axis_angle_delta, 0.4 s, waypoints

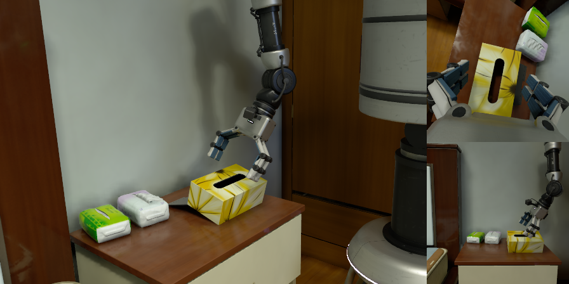R 405 256 120, 23 50 -84, 97 -1 26, 120. Camera -295 1085 472, 65 -71 -25, -74 -67 -4

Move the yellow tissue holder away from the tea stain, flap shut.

position: 1.9 -0.1 -6.6; rotation: -0.19 -0.16 0.97 0.6
